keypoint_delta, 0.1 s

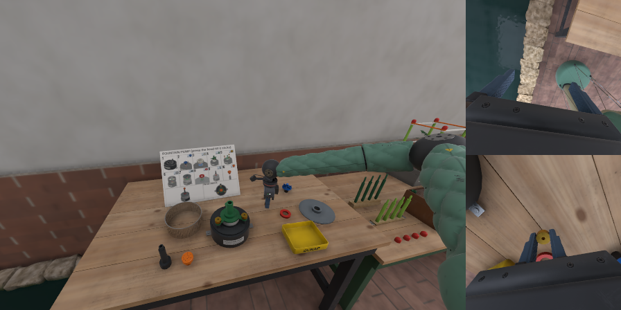R 179 599 651, 0 100 -1, 18 1 98, 25. L -633 300 105, 0 100 0, 98 0 21, 110. Base. Camera 642, 0 44 90, 100 0 0

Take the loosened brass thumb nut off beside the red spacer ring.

R505524501503500527496499478 L500500500500500501500499501
